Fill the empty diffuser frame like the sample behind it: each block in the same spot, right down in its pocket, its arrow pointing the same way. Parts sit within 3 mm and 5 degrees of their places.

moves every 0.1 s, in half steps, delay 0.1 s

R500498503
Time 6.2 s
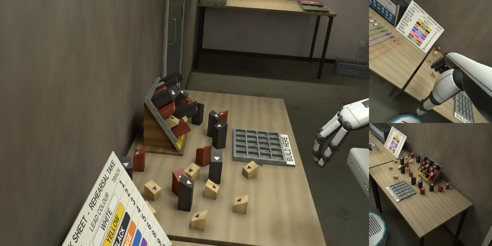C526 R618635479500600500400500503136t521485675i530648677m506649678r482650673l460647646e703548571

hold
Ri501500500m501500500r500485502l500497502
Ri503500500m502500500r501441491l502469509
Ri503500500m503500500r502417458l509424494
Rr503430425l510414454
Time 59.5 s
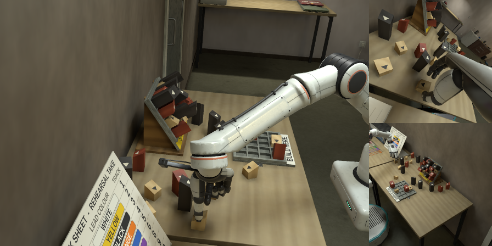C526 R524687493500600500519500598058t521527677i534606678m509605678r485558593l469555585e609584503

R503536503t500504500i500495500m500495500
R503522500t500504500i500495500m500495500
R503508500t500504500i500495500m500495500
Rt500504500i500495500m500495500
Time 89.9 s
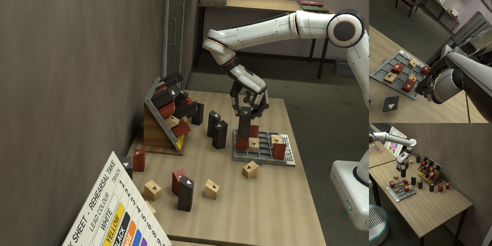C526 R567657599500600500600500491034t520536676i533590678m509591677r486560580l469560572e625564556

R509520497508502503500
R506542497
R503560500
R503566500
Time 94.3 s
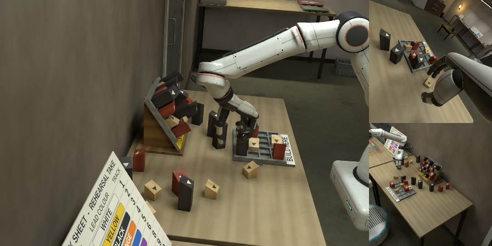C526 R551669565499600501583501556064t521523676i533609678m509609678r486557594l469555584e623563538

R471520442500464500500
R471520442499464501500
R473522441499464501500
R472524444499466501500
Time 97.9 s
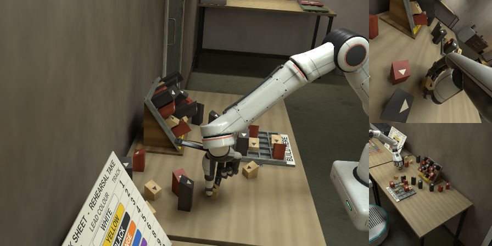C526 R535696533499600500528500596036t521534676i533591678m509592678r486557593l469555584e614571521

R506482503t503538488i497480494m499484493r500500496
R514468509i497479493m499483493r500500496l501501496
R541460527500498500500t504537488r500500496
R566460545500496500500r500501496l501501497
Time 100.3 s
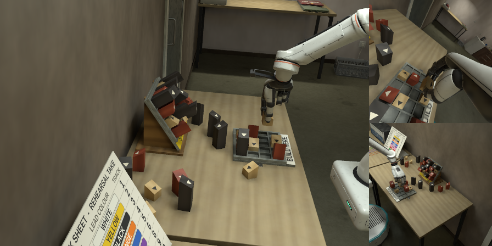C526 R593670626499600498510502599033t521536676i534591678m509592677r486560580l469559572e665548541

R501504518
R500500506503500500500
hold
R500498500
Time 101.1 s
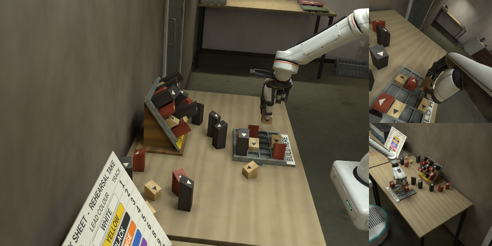C526 R593671631499600499509501600033t521536676i534591678m509592677r486560580l469559572e663548544

R499500499
hold
hold
R501498499
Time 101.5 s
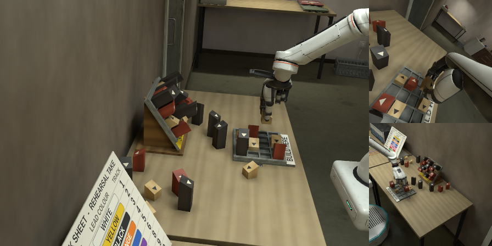C526 R593671631499600499509501600033t521536676i534591678m509592677r486560580l469559572e662548544

hold
R501504499
R501530501501502501500
R503556503503504503500
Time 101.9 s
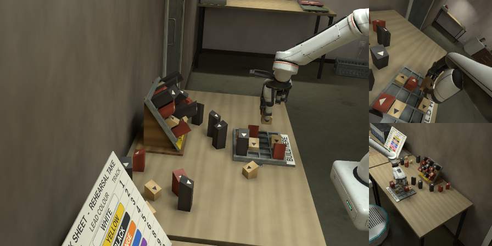C526 R593671631499600499509501600033t521536676i534591678m509592677r486560580l469559572e662548544

R501572501
R500572500
R500552500
R501530499
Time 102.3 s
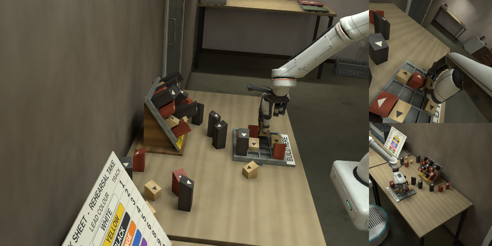C526 R593687632498600500511500599033t521536676i534591678m509592677r486560580l469559572e655550550

R501516499
R501510499
R501506499
R501506499
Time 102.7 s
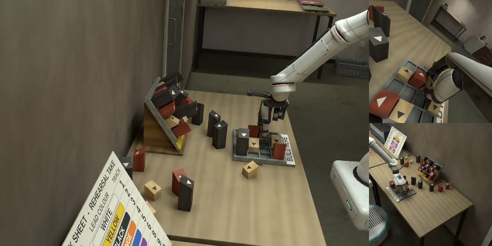C526 R593690632498600500511500599033t521536676i534591678m509592677r486560580l469559572e652551552

R501506499
R500508500
R500506500
R500506500
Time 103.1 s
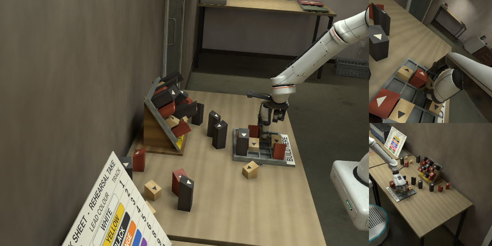C526 R593692632498600500511500599033t521536676i534590678m509591677r486560580l469559572e651552553

R501506499
R501508499
R500508500
R500510500
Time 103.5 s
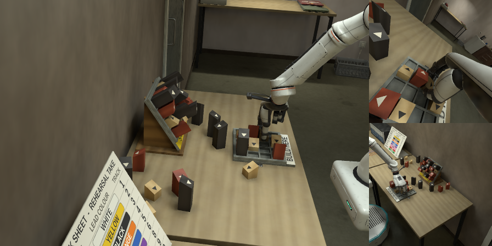C526 R593693632498600500511500599033t521536676i534590678m509591677r486560580l469559572e650552554

hold
R501510499
hold
hold
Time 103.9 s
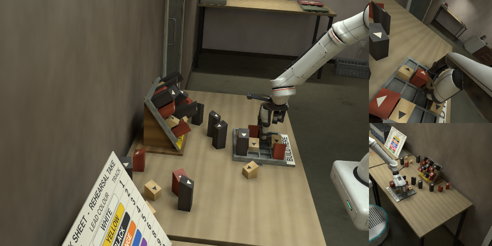C526 R593693632498600500511500599033t521536676i534590678m509591677r486560580l469559572e650552554

R500502500t502519495i498490497m500492497
R501502499t500499500i500499500m500499500
R500504497i500501500m500501500
R502502496t500499500i500502500m500502500
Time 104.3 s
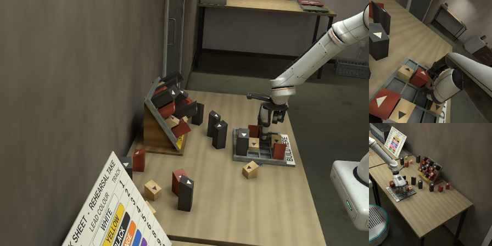C526 R593693632498600500511500599035t521535676i534591678m509592677r486560580l469559572e650552554

R502500496t500499500i500502500m500502500
R502494496t500498500i500502500m500502500
R500476497t500493500i500511500m500509500r500499502l501498504
R500454497t501489500i500517499m500515500r500497509l500498504
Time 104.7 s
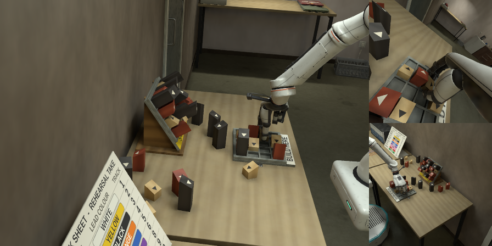C526 R593693631498600500511500599041t520532676i534595678m509595678r486560580l469559572e650552554

R493428495499500501500t501491500i500514499l501497508
R483414488499498501500t501496500i500506500r500499504l500499505
R460418472499496501500r500500503l500500504
R439432455499496501500r500500503l500500502
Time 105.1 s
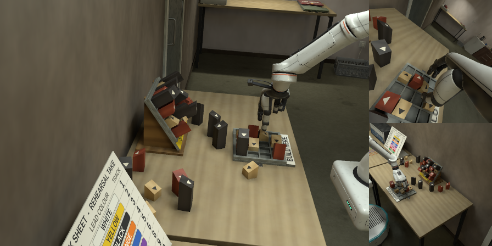C526 R590677629497600501510500599065t521523676i534610678m509610678r486557588l469556580e658549547

R424448445500496503500l501500502
R419460442498494504500r500500503l501500502
R417468440498494504500r500500503l501500502
R416474442498494504500
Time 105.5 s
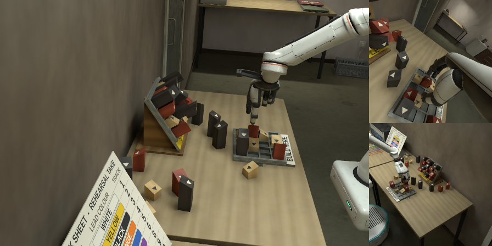C526 R574667617495600501507499600065t522523676i534610678m509610678r486557592l470556583e660549542

R413478439497494506500l500499501
R415480440497494506500l500499501
R413482439498494507500
R416486439498494507500
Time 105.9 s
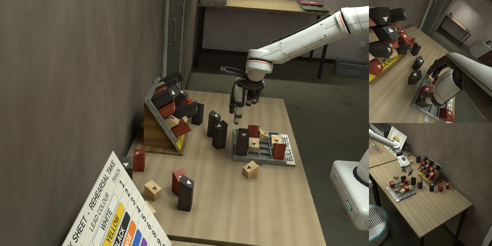C526 R556662604492600501504499600065t522523676i534610678m509610678r486557594l470555584e654550542

R416488439497494506500
R415490440497494506500
R415492440500494506500
R415492440500494506500
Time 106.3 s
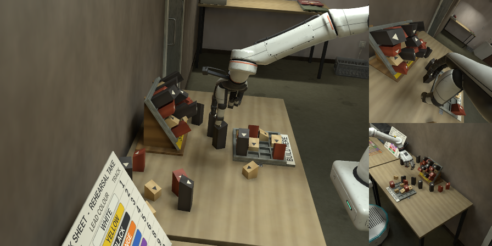C526 R537659591488599500500500600065t522523676i534610678m509610678r486557594l470555584e644552541

R416494439498494507500
R416496439498494507500
R415496440498494507500
R416498442498494507500
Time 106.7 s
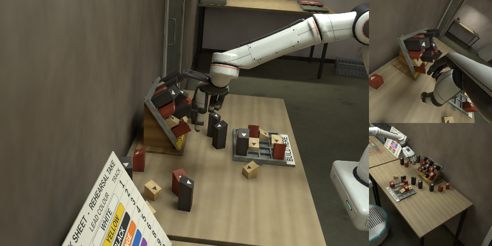C526 R518658577485599500496500600065t522523676i534610678m509610678r486557594l470555584e633557538

R417500440498494507500
R417500440498494507500
R415502440498494507500
R415504440498494507500
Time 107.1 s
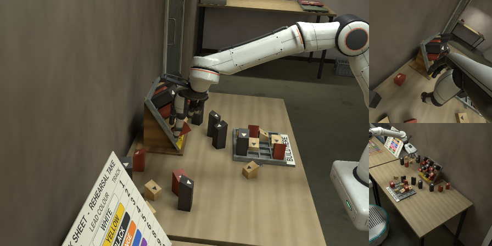C526 R500659563482598498492500600065t522523676i534610678m509610678r486557594l470555584e620564535

R415506440498494507500
R416508442498494507500
R416514442498494507500
R417518443500494508500
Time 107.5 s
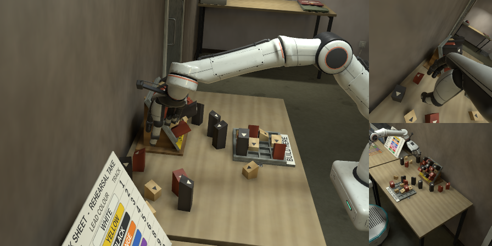C526 R481661550479598497488501599065t522523676i534610678m509610678r486557594l470555584e607577530

R424526448501494507500
R432530454500494506500
R454532469
R476526486498498504500
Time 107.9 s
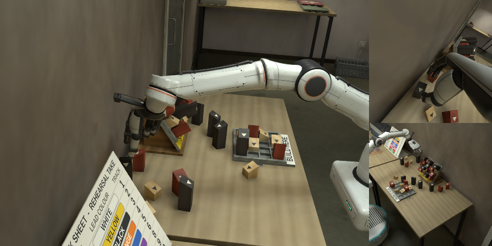C526 R466667538476597497485500599065t522523676i534610678m509610678r486557594l470555584e595595524

R493512498
hold
hold
R501498501
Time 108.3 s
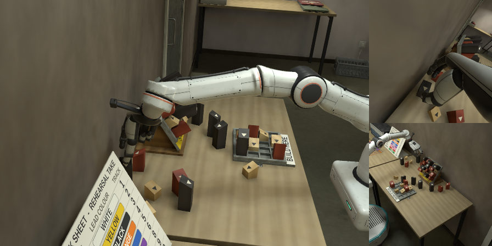C526 R464670537475597496484500599065t522523676i534610678m509610678r486557594l470555584e592600523

hold
hold
hold
hold
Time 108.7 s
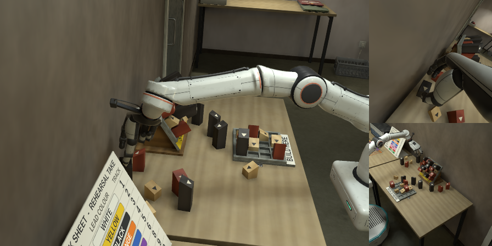C526 R464670537475597496484500599065t522523676i534610678m509610678r486557594l470555584e592600523

R503498503
R504498504
hold
R504496502
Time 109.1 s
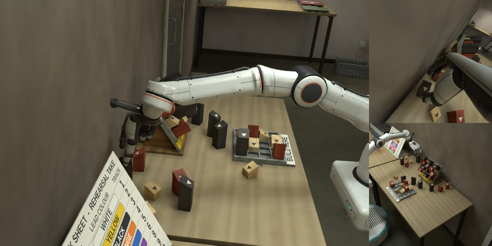C526 R464670537475597496484500599065t522523676i534610678m509610678r486557594l470555584e592600523

hold
hold
R501512501500494503500t500505500i500494500m500495500
R501530501500490503500
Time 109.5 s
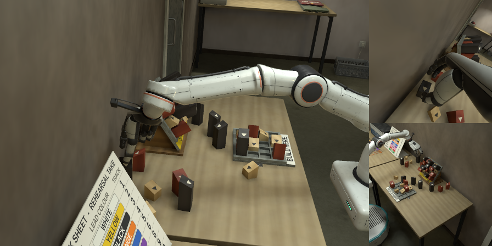C526 R464670537475597496484500599065t522523676i534609678m509610678r486557594l470555584e593599523

R501550501499492501500t500505500i500494500m500495500
R501558501500496500500t500504500i500494500m500495500
R501548501i500494500m500495500
R503532500t499503500i500494500m500495500
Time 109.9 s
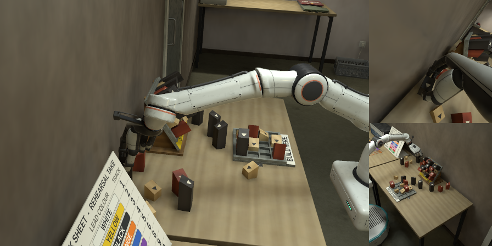C526 R463681537475597494479500598051t522529677i534601678m509602678r486557594l470555585e593599524

R503512503t499504500i500494500m500495500
Rt500504500i500494500m500495500
Rt500504500i500494500m500495500
R503498500t500504500i500494500m500495500
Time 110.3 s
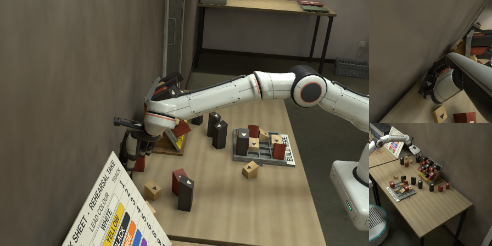C526 R463684537474597494479500598040t521533677i534593678m509596678r486557594l470555585e592600524

Rt500499500i499499500m500495500
Rm500495500
Rt501515497i499491498m500495498r500500498l501500499
Rt503530492i498485495m500491495r500500496l501501496
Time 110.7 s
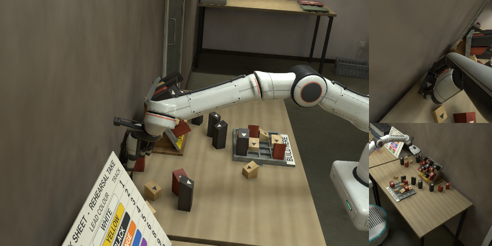C526 R464684537474597494479500598038t521532677i534592679m509592678r486557594l470555585e593600524

R501494501t504540487i497480493m499486493r500500496
R504478504499498501500t504538488m499485493r500500496l501501496
R510460507499496501500i497480493r500500496l501501497
R530448524500490500500r500500496l501501497
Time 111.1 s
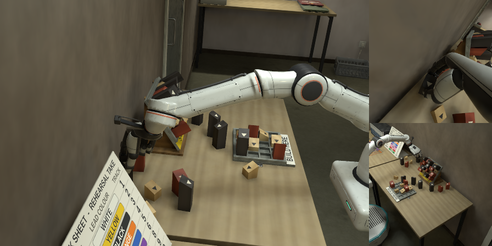C526 R464681538474596494478500597034t521536676i533591678m509591677r486557589l470557580e593599524

R549446539500484500500m499484494r500501496l500501497
R566446553500480500500r500501496l500500497
R577452560500476500500r499501496l500501497
R583462563500474500500
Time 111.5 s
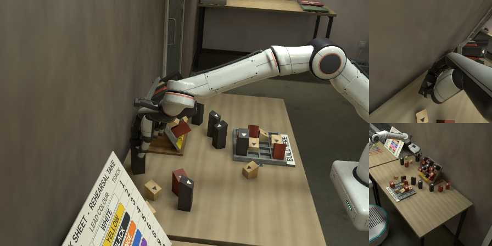C526 R472672545475596491467500595034t521536676i533590678m508591677r486558584l470558576e604581529

R584466564499474499500r499501497l500501497
R584468567500474497500
R582470565501474499500r500502498l500501498
R582472565500472500500
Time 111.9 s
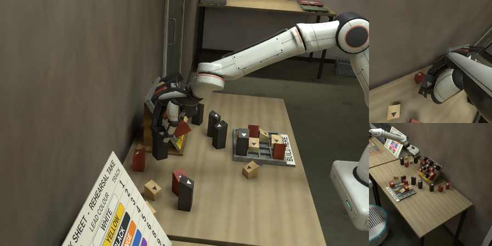C526 R492663560477596486447499585034t521536676i533590678m508591677r486558580l469559573e622563537

R584474564499472499500
R578476561499476499500i498479493r499502499
R567480555499480499500
R562484549500480497500
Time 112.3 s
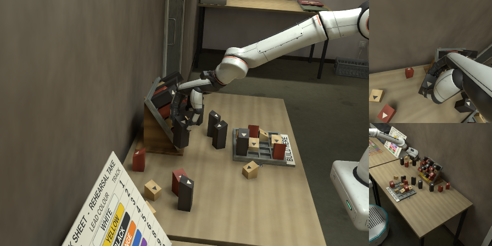C526 R507659572480596482433499574034t521536676i534590678m508591677r486560579l469560572e639554543

R559486546500480497500
R559486546500480500500
R558488545500480500500
R558488545499482499500
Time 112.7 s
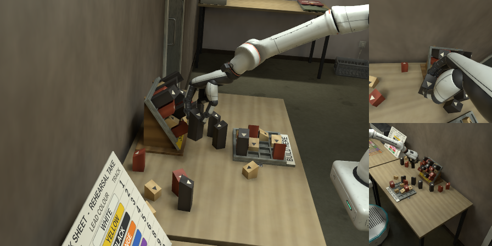C526 R521656584483596480421499562034t521536676i534590678m508591677r485561579l469560572e648551545

R558488545499482499500
R561490545500480500500
R566490551501476499500
R574490557500474497500
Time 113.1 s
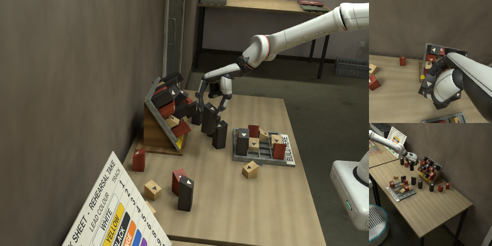C526 R534654594486596477413499550034t521536676i535590678m508591677r485561579l469560572e654550546

R580490562499472499500
R582494565500470500500
R582498565499470499500
R585504566500472497500
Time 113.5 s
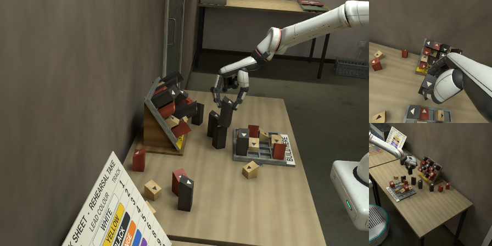C526 R551652608491597476405499531034t521536676i535590678m508591677r485561579l469560572e657550550

R583514563500472497500
R573522555497474497500
R548528537497484497500
R526528519499492496500
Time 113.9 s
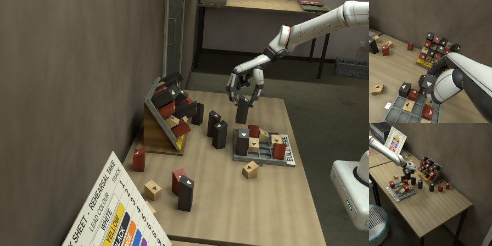C526 R566654620495597474401499514034t521536676i535590678m508591677r485561579l469560572e657552559

R511518503
R504506499500498497500
hold
hold
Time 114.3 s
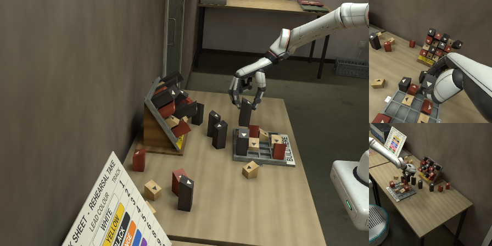C526 R569659622498596474400500510034t521536676i535590678m508591677r485561579l469560572e656553562

hold
hold
R500498497
hold
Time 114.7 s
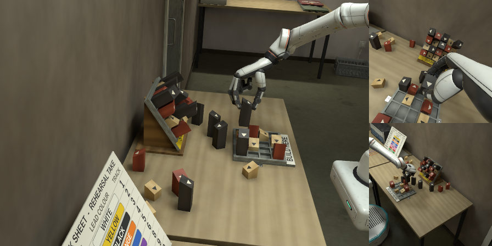C526 R569659622498596474400500510034t521536676i535590678m508591677r485561579l469560572e656553562

R500500497
hold
hold
R501500499
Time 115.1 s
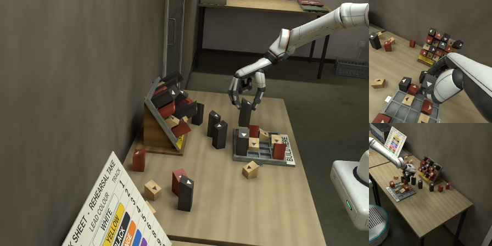C526 R569659622498596474400501510034t521536676i535590678m508591677r485561579l469560572e655553562

R497524500499502499500
R494554500499504496500
R496574501499502496500t506538488i496479493m500485494
R499572499
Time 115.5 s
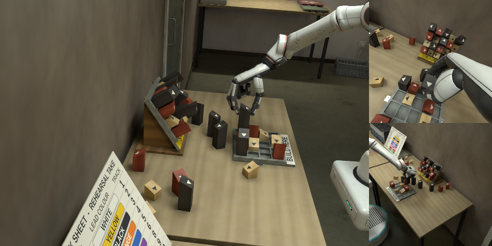C526 R568667622500596473401503511034t521536676i534590678m508591677r485561579l469560572e654554564

R501552499
R501530499
R501516499
R501510499
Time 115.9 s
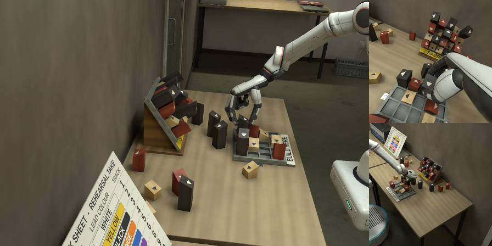C526 R568677622500596472401503511034t522536676i534591678m509591677r485561579l469560572e650557570

R501506499
R501506499
R501506499
R500508497
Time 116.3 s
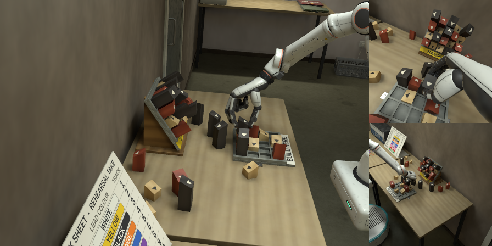C526 R568679622500596473401503511034t522536676i534591678m509591677r485561579l469560572e650558570

R500508497
R501506499
R501506499
R501508499
